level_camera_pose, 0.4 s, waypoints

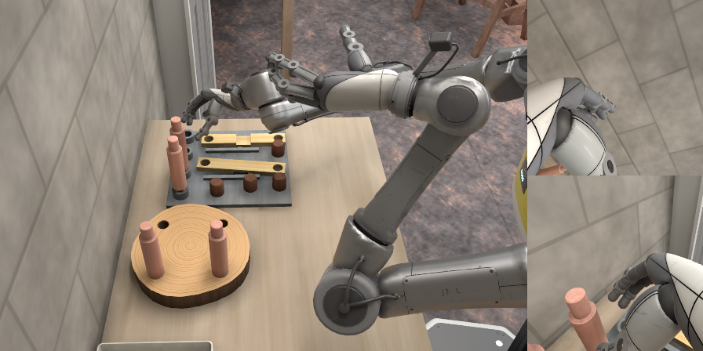R -178 862 1084, -61 73 -30, -43 0 90, 54, tips 13 15 134, 25 85 135, 7 86 135, -11 44 71. L 70 419 719, -44 -11 89, 88 -24 41, 104, tips 9 10 133, 25 -112 135, 6 -113 135, -11 -113 131. Camera 1024, 0 69 72, 100 0 0
R456716521439573470457500590054t500500500i500500500m500500500r500500500 L518605430456489589588476541104t500500500i500500500m500500500r500500500

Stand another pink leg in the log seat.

R453718520439573470456500590053t500501500 L517605429
